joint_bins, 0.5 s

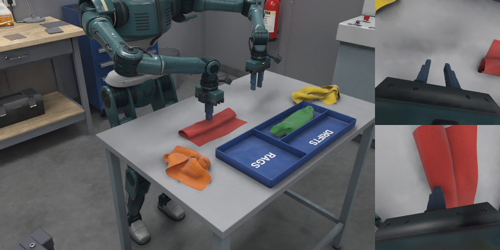R joints 73 12 -96 85 -105 79 -15, 436 6 33, -1 1 -100, 100 0 -1, 0. L joints 78 59 -94 104 -100 78 47, 443 285 83, 1 0 -100, 1 -100 0, 34. Torso joints 468. Base. Camera 1268 -837 665, -65 57 -49, 67 75 -2

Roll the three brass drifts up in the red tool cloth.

127 128 127 127 127 127 127 0 128 128 128 128 128 128 128 78 128 128 128 128
